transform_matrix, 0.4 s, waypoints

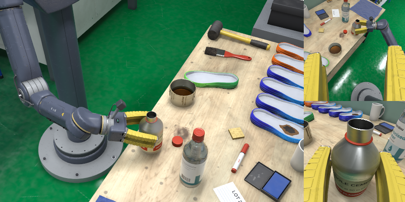R 737 -212 89, 66 71 -26, 73 -68 0, 85. L 452 109 465, 56 -58 -60, -58 -78 21, 110. Camera 1198 -819 983, -43 56 -70, 77 63 2
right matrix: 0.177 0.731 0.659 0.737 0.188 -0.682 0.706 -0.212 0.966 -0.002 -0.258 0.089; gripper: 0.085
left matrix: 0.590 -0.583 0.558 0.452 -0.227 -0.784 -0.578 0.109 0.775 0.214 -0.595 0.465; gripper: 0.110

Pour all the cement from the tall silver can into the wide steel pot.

right matrix: 0.175 0.727 0.664 0.742 0.184 -0.686 0.704 -0.208 0.967 0.000 -0.254 0.087; gripper: 0.067
left matrix: 0.590 -0.583 0.558 0.452 -0.227 -0.783 -0.579 0.109 0.775 0.215 -0.595 0.465
